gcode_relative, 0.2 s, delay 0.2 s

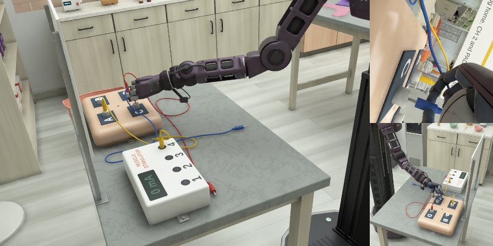R 585 -472 107, 43 -83 -36, 90 42 10, 1, tips 15 28 90, 18 47 92, 6 38 53, -9 37 46, -18 36 42. Base. Camera 879 560 582, -36 -79 -49, -88 46 -9

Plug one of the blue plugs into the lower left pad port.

G91 G1 X-0.4 Y-0.4 Z10.8 A0.0 B0.0 C0.0 S0.0
M100 (thumb) -1.0 -5.1 4.0
M100 (index) -0.9 4.5 3.6
